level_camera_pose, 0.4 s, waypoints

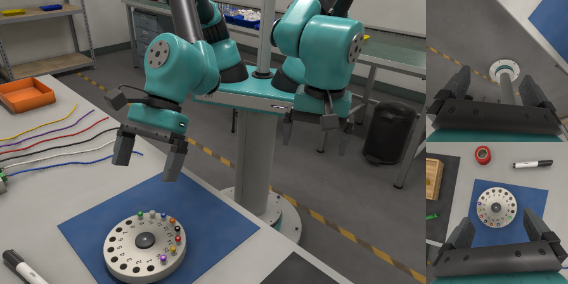R -118 338 460, -26 81 -53, -89 0 45, 94. L 198 337 543, 0 100 0, -93 0 36, 94. Camera 500, 0 53 85, 100 0 0
R470584365474581447411500545094 L550584386500600500407500536094

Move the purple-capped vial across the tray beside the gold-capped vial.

R470584365474581448411500545094
